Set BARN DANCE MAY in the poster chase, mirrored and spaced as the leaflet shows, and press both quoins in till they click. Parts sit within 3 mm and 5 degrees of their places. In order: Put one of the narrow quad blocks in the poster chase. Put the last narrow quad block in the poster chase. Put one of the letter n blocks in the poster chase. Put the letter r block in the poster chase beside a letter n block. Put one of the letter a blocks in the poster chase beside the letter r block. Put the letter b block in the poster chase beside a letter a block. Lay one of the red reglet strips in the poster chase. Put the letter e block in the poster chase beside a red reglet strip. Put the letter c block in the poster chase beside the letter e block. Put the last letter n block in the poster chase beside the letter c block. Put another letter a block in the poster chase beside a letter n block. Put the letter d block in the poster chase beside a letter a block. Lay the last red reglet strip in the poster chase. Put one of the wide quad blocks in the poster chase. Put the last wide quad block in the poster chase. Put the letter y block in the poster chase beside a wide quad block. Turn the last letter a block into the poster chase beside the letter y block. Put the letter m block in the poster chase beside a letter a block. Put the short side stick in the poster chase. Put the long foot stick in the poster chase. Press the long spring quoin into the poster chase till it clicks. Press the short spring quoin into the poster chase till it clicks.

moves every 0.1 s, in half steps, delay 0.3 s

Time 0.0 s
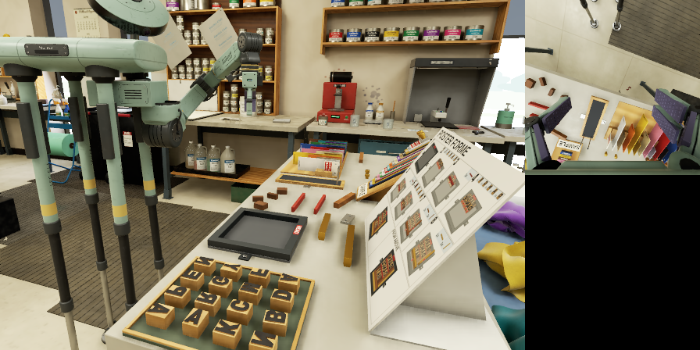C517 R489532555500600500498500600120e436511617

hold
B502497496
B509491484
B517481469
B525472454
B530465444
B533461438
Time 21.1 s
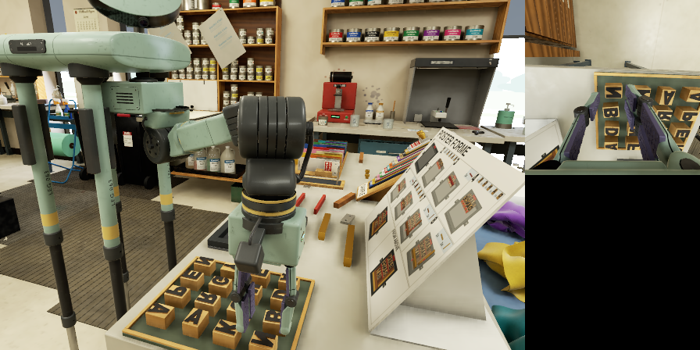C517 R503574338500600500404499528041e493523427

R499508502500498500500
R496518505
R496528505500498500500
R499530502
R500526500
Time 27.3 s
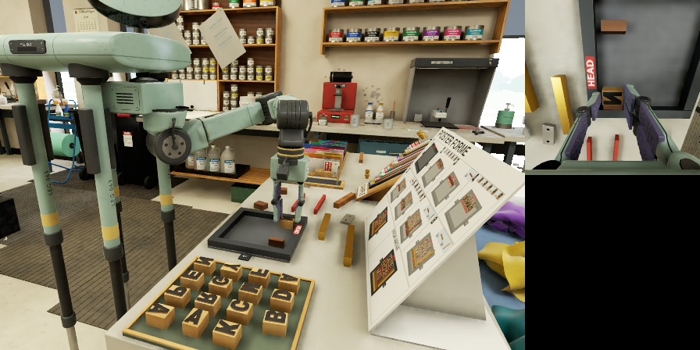C517 R518581437500600500405500531037e508524527

R494462485
R482464464
R470474443
R458482416
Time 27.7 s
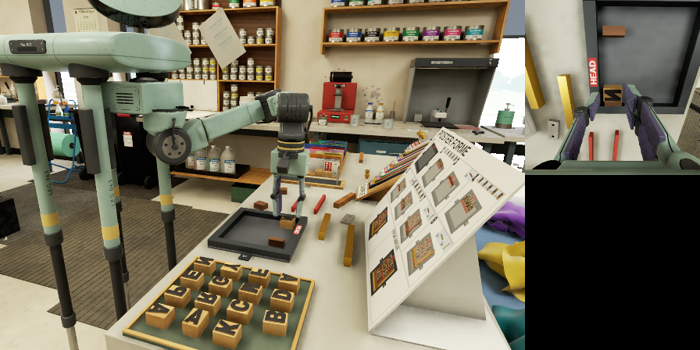C517 R517576437500600500405500531041e508522527

R451490399
R445496387
R445498387e520494383
R443500388e521522378
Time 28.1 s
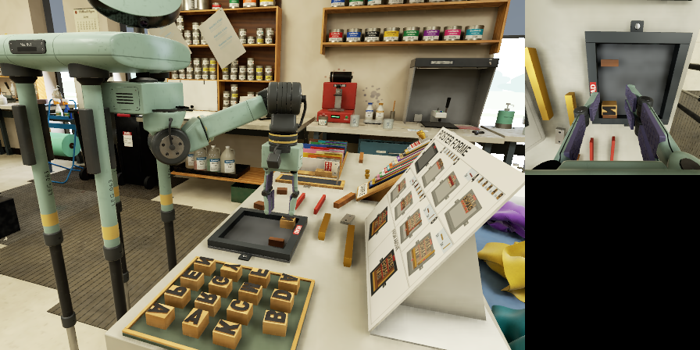C517 R511571423500600500405500531041e511517516

R443500388e512522377
R445502387e497508380
R445500387498498499500e484496381
R443500385
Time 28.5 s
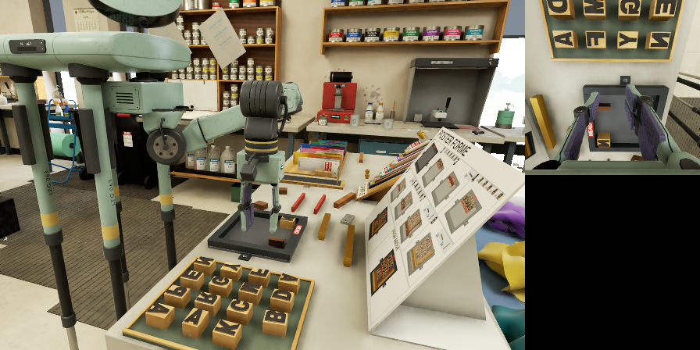C517 R499571399500600501405500531041e515516491

R445502389
R453506403
R461508419
R475512444
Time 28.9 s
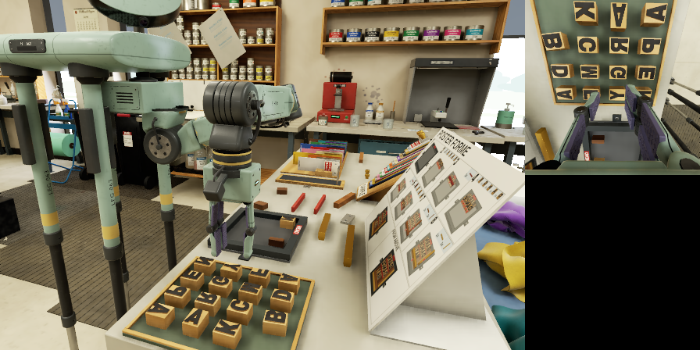C517 R487571376500600501405500530041e513517465

R487514470
R497512488
hold
hold
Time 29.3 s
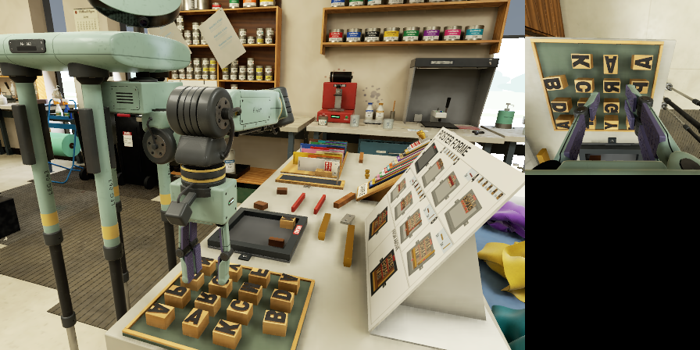C517 R479573361500600501405500530041e506518447

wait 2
R503508500500502500500
R503518500500504500500
R503528500
R501528498
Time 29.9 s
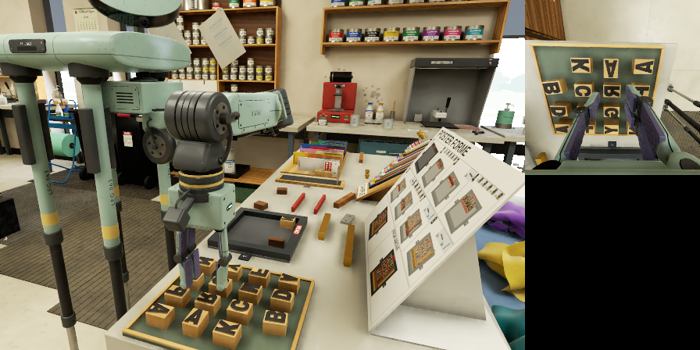C517 R479574360500600500405500530041e506519446

R500526500
R500522500
R500512500
hold
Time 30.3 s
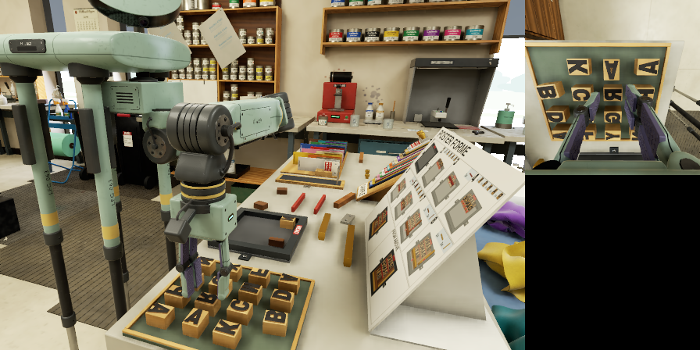C517 R480578360500600500405500531041e506521446

hold
R500500500500500500486
hold
hold
hold
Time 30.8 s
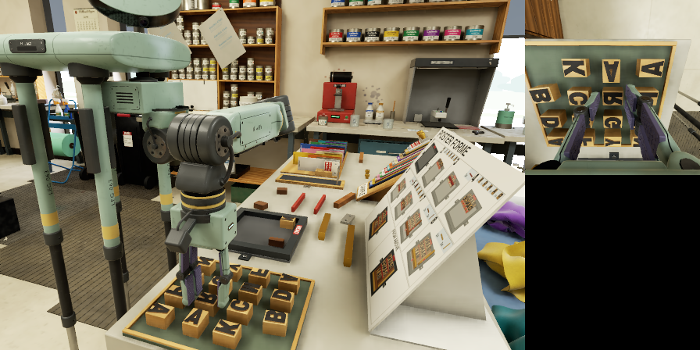C517 R480581360500600500405500531041e507522446

hold
hold
hold
hold
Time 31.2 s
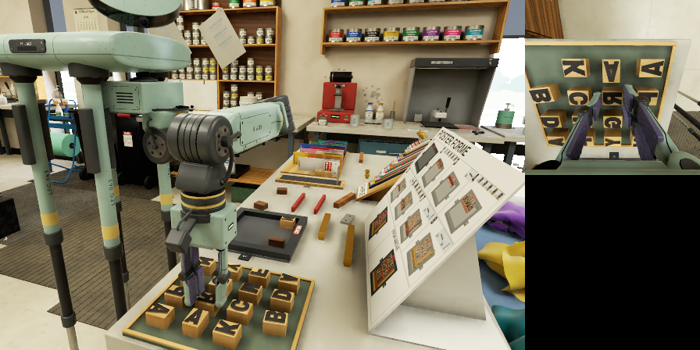C517 R480581360500600500405500531033e507523446

R500482500
R502466501
R504454508
R510458520
R521464546
R536474572
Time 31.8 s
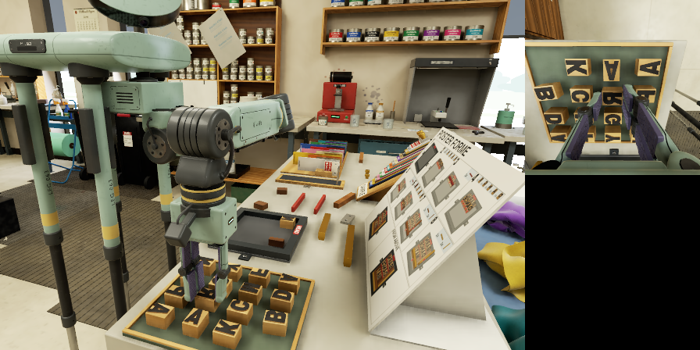C517 R480578360500600500405500531033e506521446

R547484597
R555492613
R559498619
R561502623
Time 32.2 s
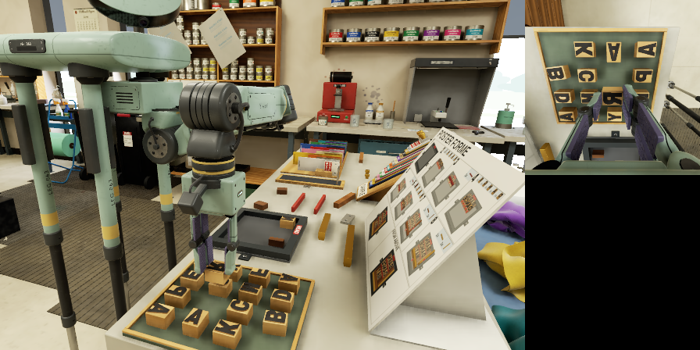C517 R484570368501600499405501532033e509517455

R561502623
R559500621
R559502621
R559504621
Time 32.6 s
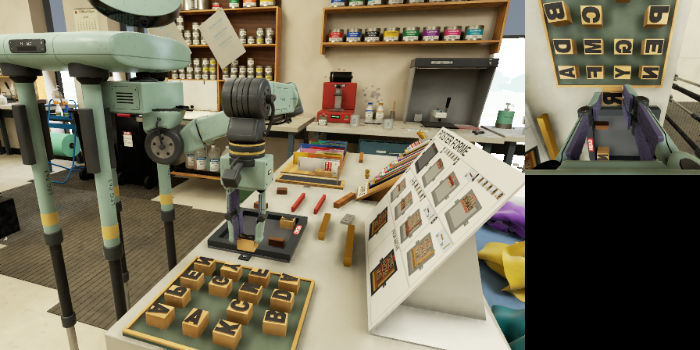C517 R496569392501600499405501531033e515516481

R553508609
R546512592
R530518560e489528554
R516522532e496522529
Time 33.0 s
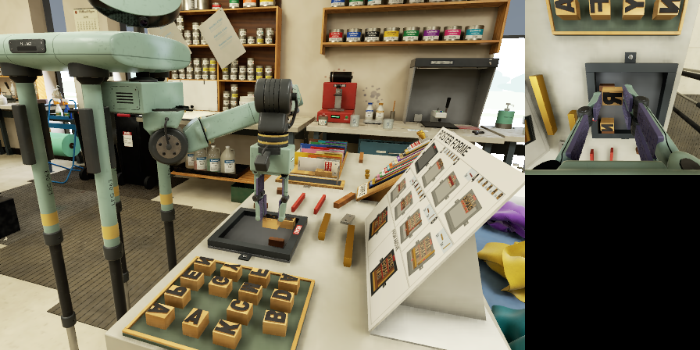C517 R508570417500600499405501531033e514519507

R506516509
R502506501
R500500500
hold
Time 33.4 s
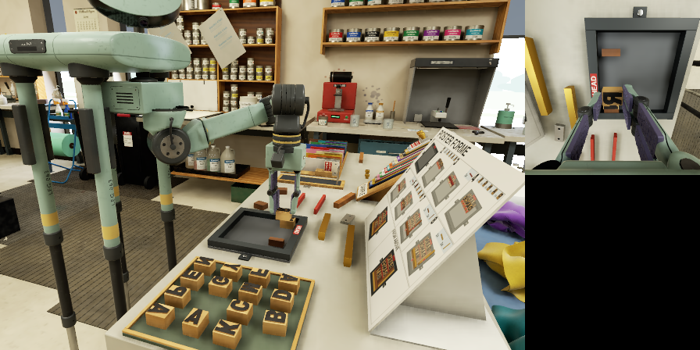C517 R515573431500600500405500531033e512524520

hold
hold
R498508499
R498516499
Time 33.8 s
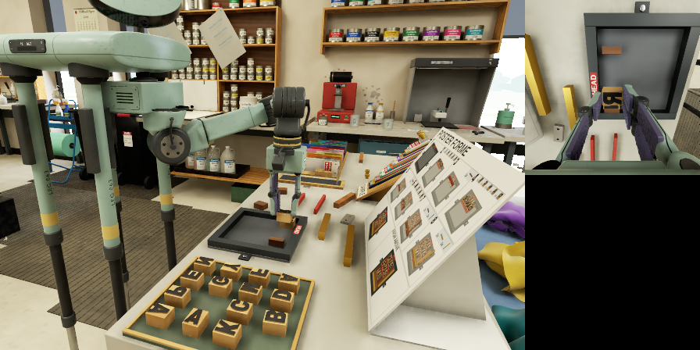C517 R515574431500600500405500531033e512524521

R498524499
R500526500
R500524500
R500520500
R503512502
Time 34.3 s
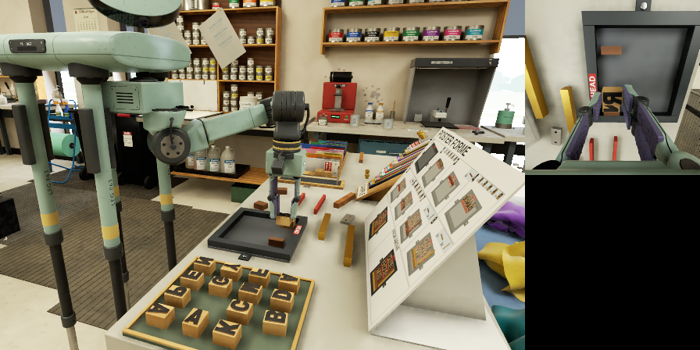C517 R515576431500600500405500531033e512526521

R508506503
hold
R502502501500498500510
R500500500500498500504
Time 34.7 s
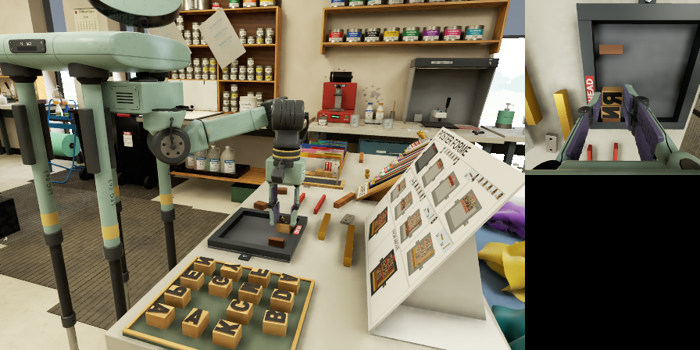C517 R515581431500600500405500531033e512528521

hold
hold
hold
hold
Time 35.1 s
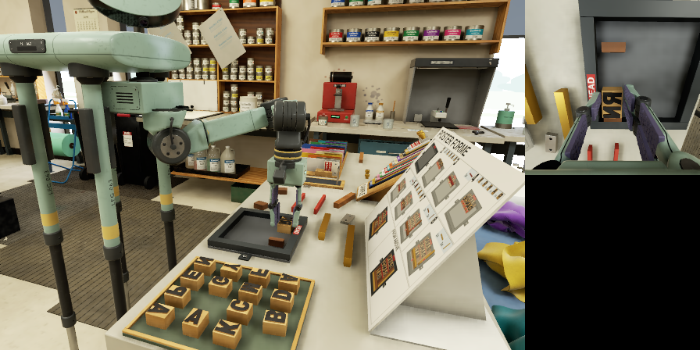C517 R516581431500600500405500531037e512528521

R500490500
R500478500500500500504
R496466495
R489460484
R474464461
R458472436
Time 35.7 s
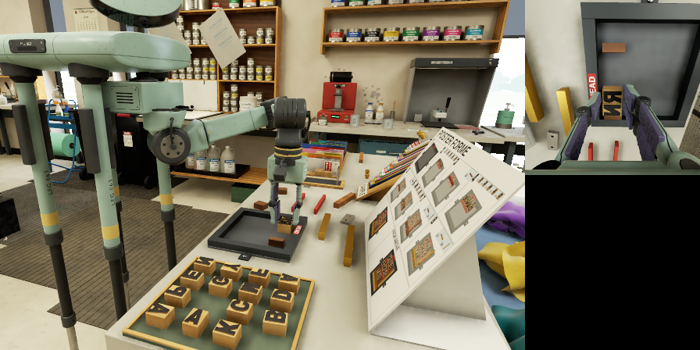C517 R516579431500600500405500531038e512527521

R440482413
R429490398
R423496388
R425500387
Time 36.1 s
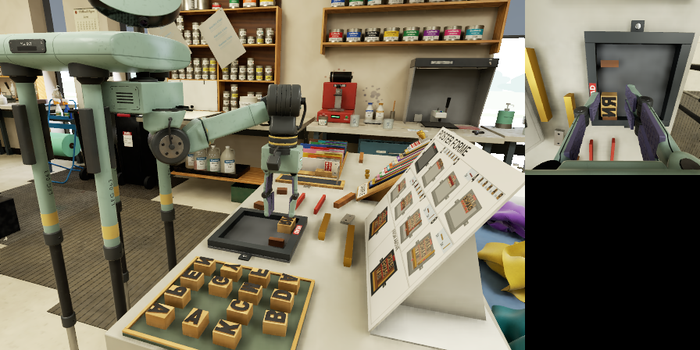C517 R511572424500600500405500531041e514522513

R423500386
R425500387
R425500387
R421500384
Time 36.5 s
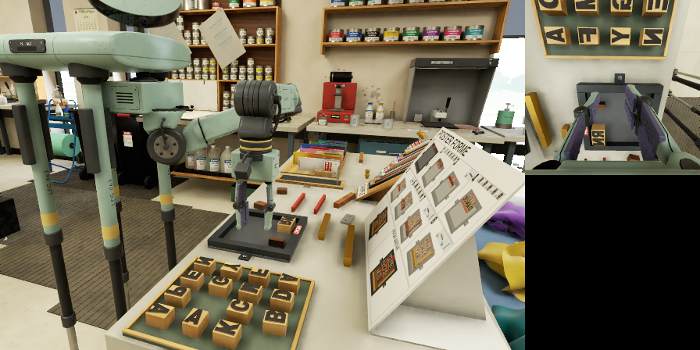C517 R496571402500600501405500531041e516517489

R423502388
R425502387
R434504398
R444508414
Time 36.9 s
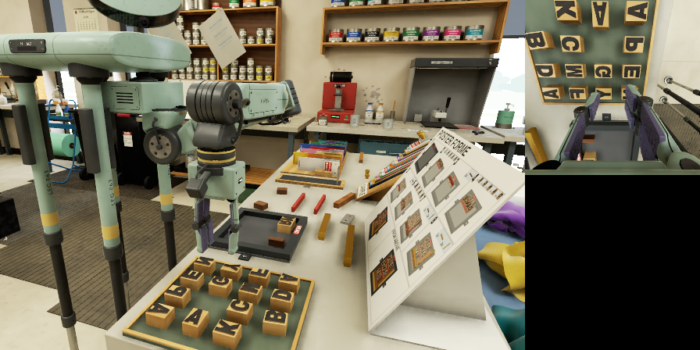C517 R480571378500600501405500530041e511515462

R461514441
R479516467
R494512485
hold
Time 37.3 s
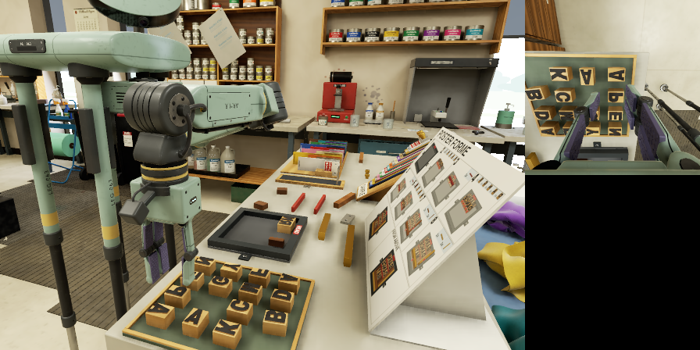C517 R465571357500600501405500531041e500516440

hold
hold
hold
R502510501
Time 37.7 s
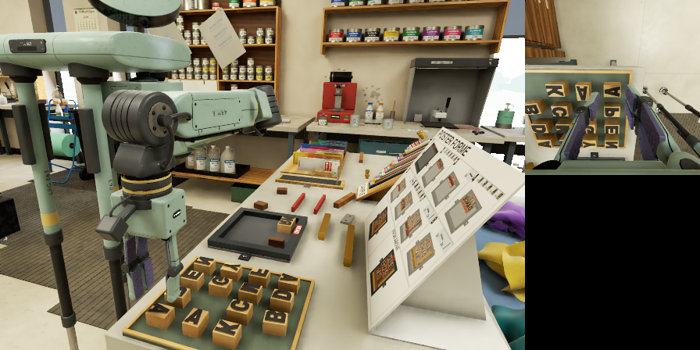C517 R462574353500600500405500531041e498517435

R502520501
R503528500
R501528498
R500526500
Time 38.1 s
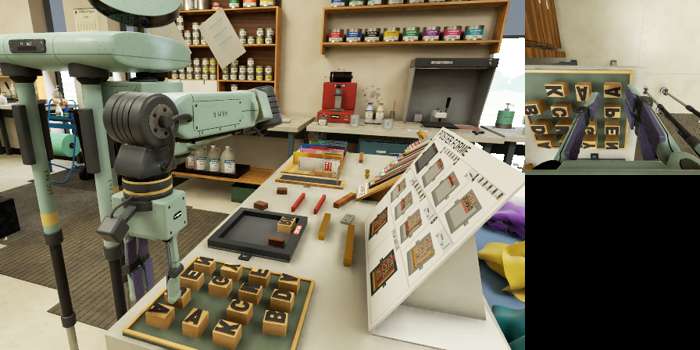C517 R462574353500600500405500531041e498517436

R499522502
R500512500
hold
R500500500
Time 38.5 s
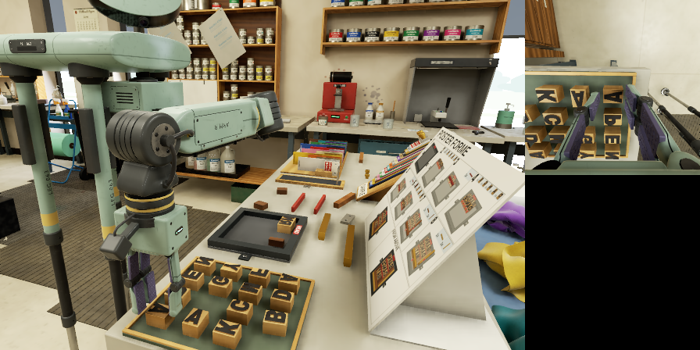C517 R463580353500600500405500531041e499520435

R500500500500500500487
hold
hold
hold
hold
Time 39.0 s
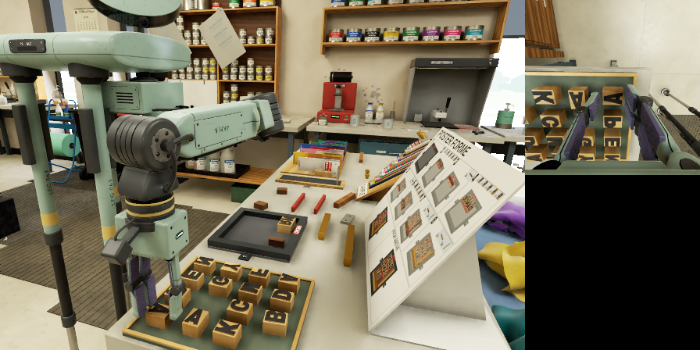C517 R463581353500600500405500531041e499521435

hold
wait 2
R500482500
R502466501
R504456508
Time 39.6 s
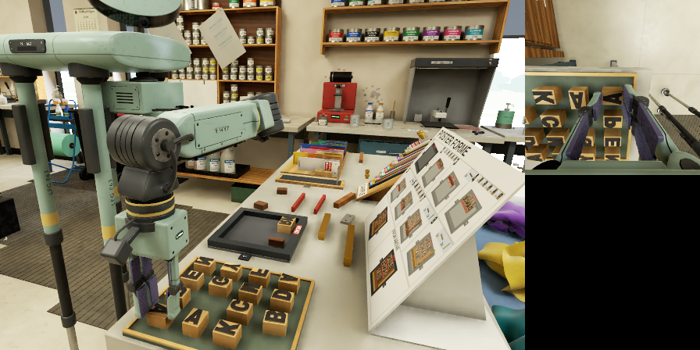C517 R463581353500600500405500531033e499521435

R511458518
R527464537
R543474559
R560486584
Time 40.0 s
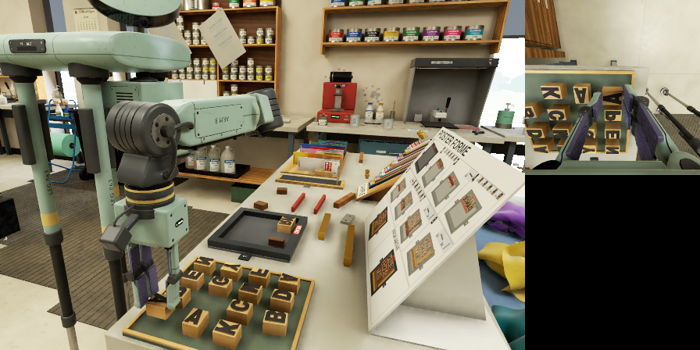C517 R463576353500600500405500531033e499518436

R569492598
R571498605
R575500608e541508615
R575500608
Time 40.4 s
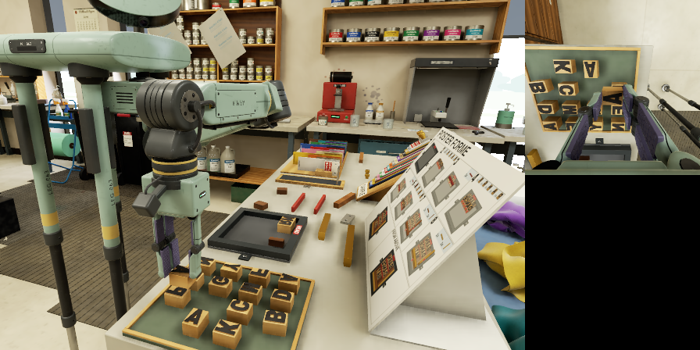C517 R471570365500600499405501531033e505514449

R572500604
R572500604
R575502608
R573502606
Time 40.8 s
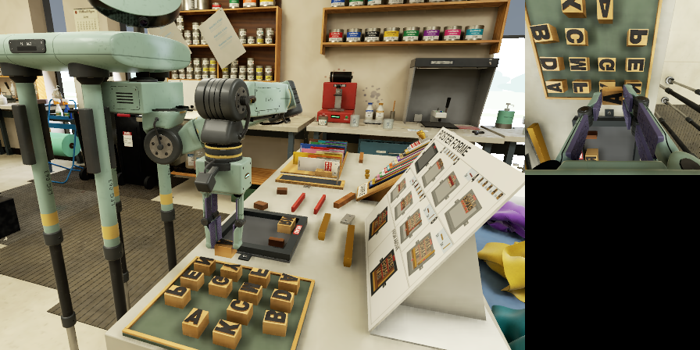C517 R486570387500600499405501531033e514515473

R569504601
R564508592
R554514575
R536518549
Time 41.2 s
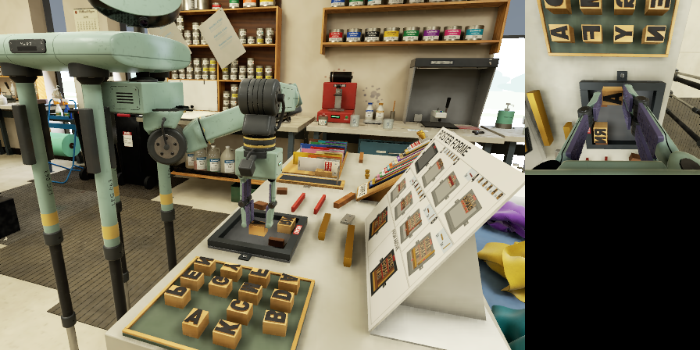C517 R501570408500600499405500531033e516518498

R517520525
R506514509
hold
hold
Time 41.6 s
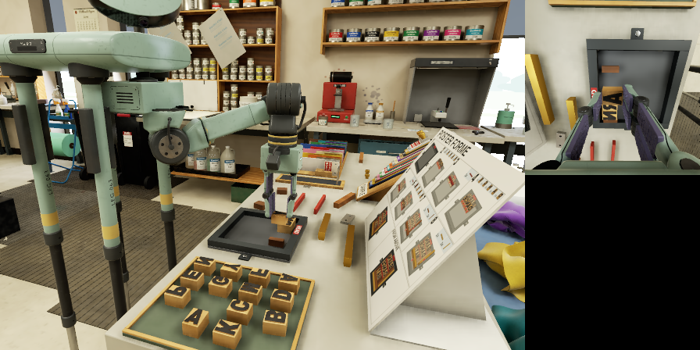C517 R512572424500600499405500531033e513522514

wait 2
R500508497
R499516494
R500524497
R500526500
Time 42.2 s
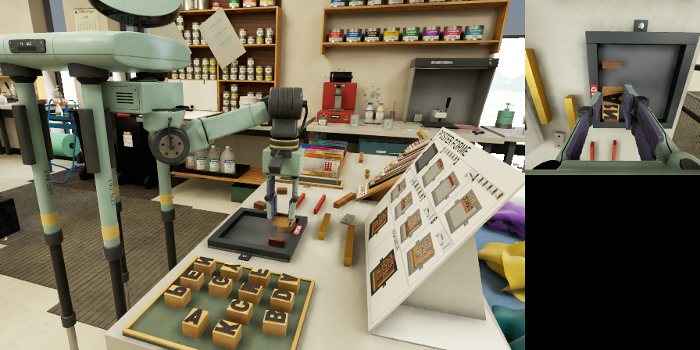C517 R513574425500600500405500531033e513523515

R500526500
R500520500
R504512501
R508506503
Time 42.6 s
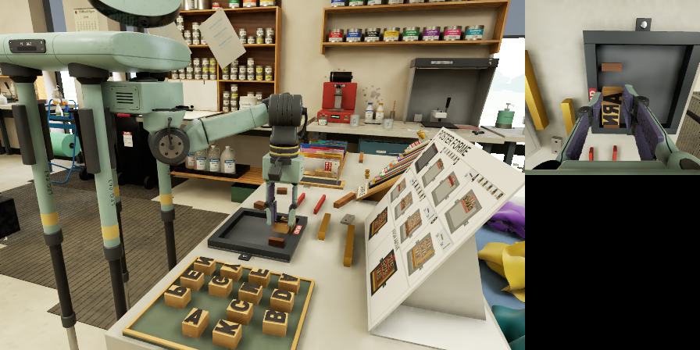C517 R513578425500600500405500531033e514525515

hold
R502502501500500500510
R500500500500500500504
hold
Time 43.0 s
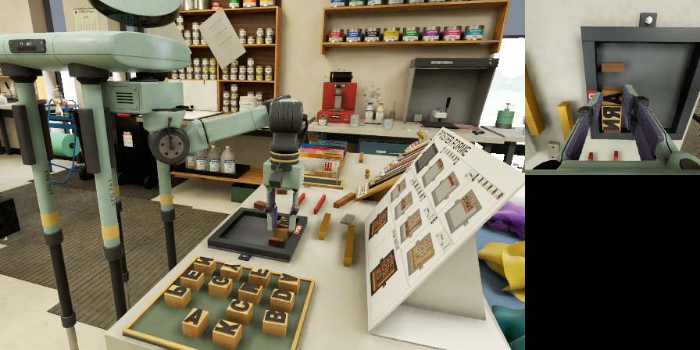C517 R513581425500600500405500531033e514526515

R500500500
hold
hold
R500488500
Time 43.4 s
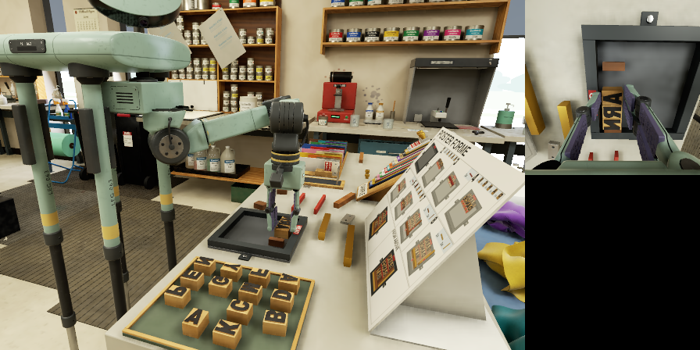C517 R514581425500600500405500531037e514526515

R500476500500500500504
R499464494
R498462483
R497464458
R496474432500498500500
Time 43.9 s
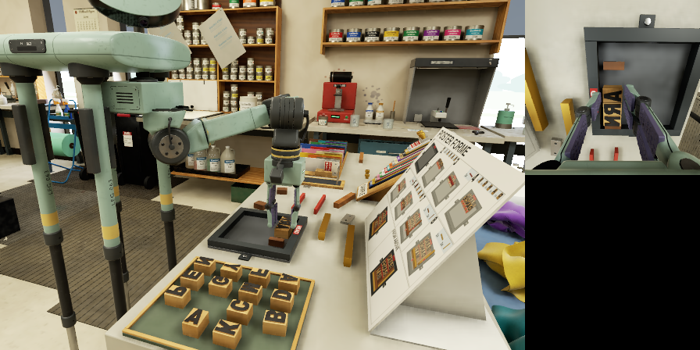C517 R514579425500600500405500530038e514525515

R493482402500496500500
R491490384500494500500
R489496374500494500500
R488500372498494499500
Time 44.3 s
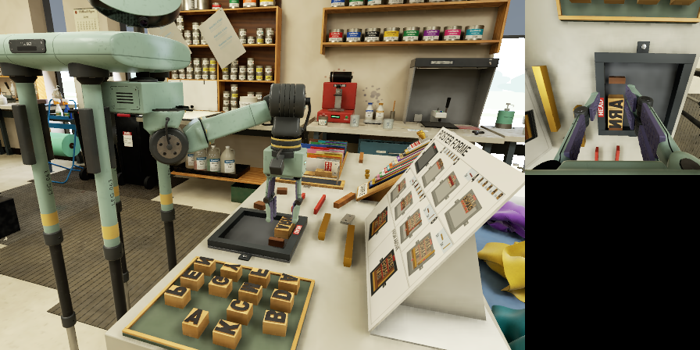C517 R513572417500600500405500530041e515521507

R489500370498494499500
R489500370498494499500
R489502370498494499500
R490504373498494499500
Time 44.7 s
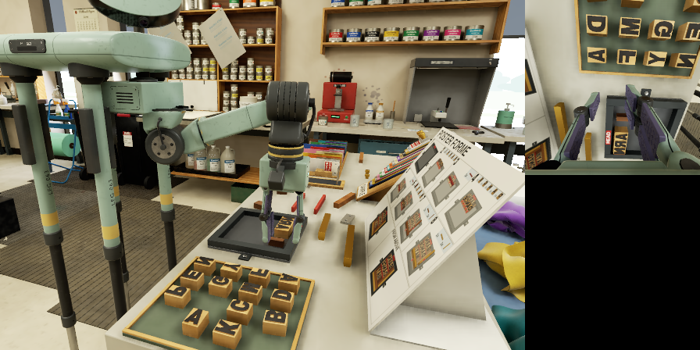C517 R511571388499600501403499525041e516519481

R491506384
R493510405497496498500
R496514435
R499516464
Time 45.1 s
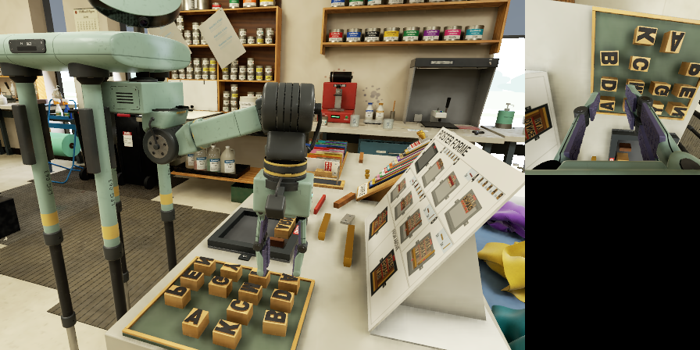C517 R508571362499600501402499521041e510520454

R501512486
hold
hold
hold
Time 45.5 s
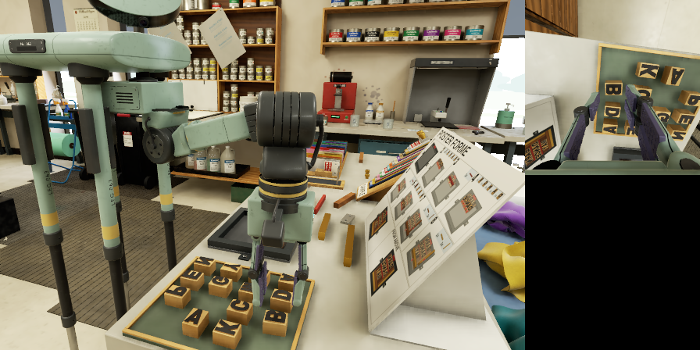C517 R507573350500600501402499520041e503523440

hold
R497510500
R496520499
R497528500
R500528500
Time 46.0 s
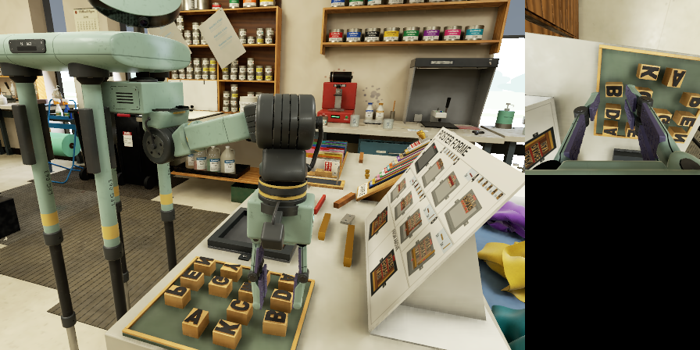C517 R507574350500600500402500520041e503523439

R500524500
R500520500
R500514500
hold
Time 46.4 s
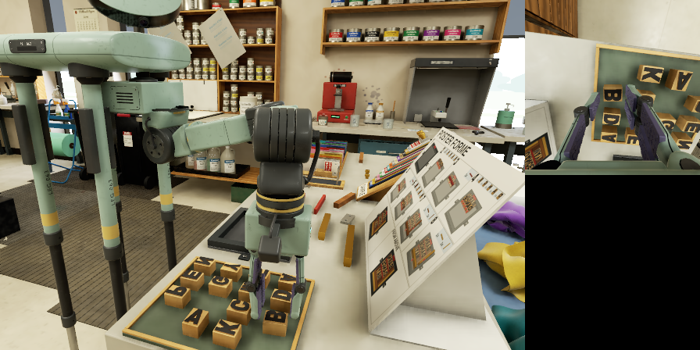C517 R507578350500600500402500520041e504526440

hold
R500498500500500500486
hold
hold
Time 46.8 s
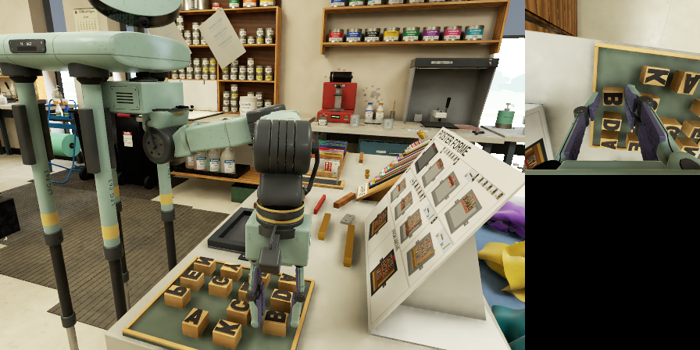C517 R507582350500600500402500520041e504527440

hold
hold
hold
hold
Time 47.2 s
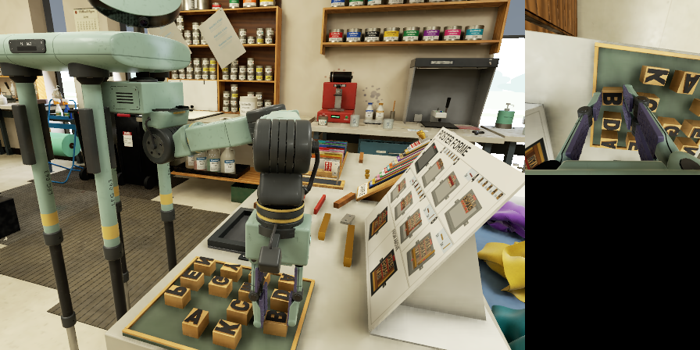C517 R507581350500600500402500520033e504527440

hold
R500484500
R499466502
R500454510
R502454524
R504464555500502500500
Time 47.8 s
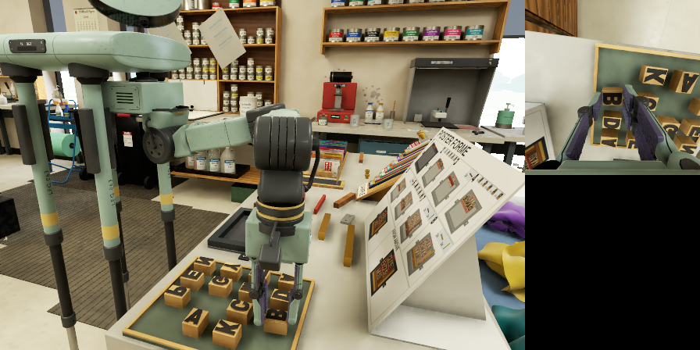C517 R507579350500600500402500520033e504526440

R504474585502504501500
R509486616502506501500
R508492633502506501500
R508498640502506501500e537498637
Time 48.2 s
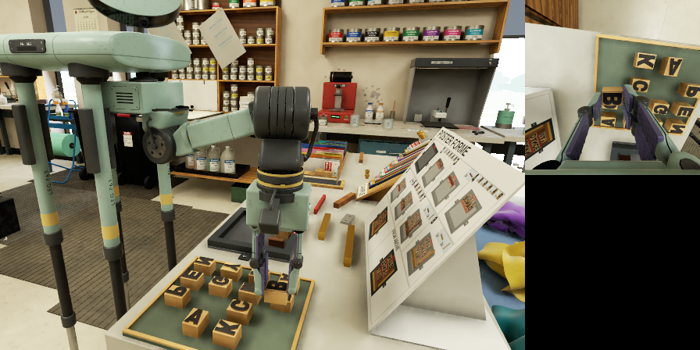C517 R507571357501600499402501521033e506521445

R507500638502506501500
R509502639503508502500
R507502638503508502500
R507506625
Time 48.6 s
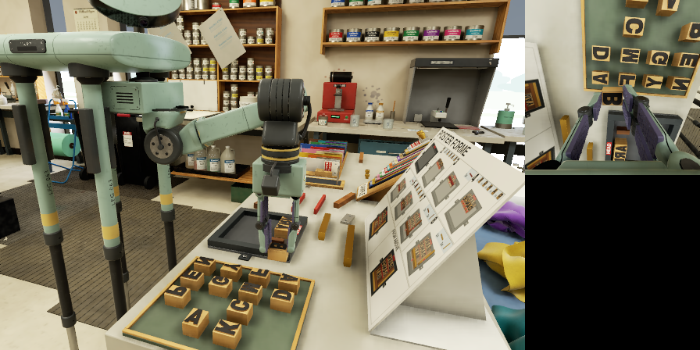C517 R509569384501600499403501525033e515518471

R506514606502504501500
R504520572502504501500
R502522541
R502516514
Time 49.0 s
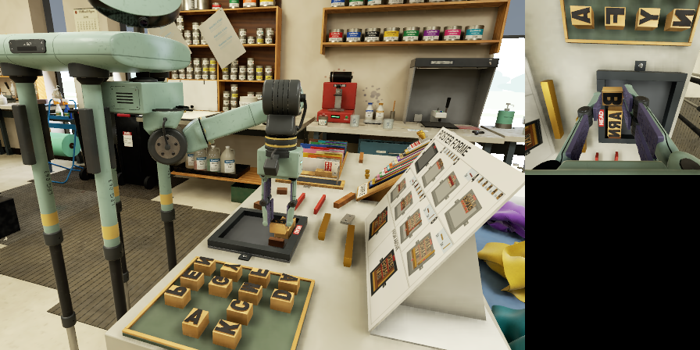C517 R510570411501600499404501529033e516519498

hold
hold
hold
hold
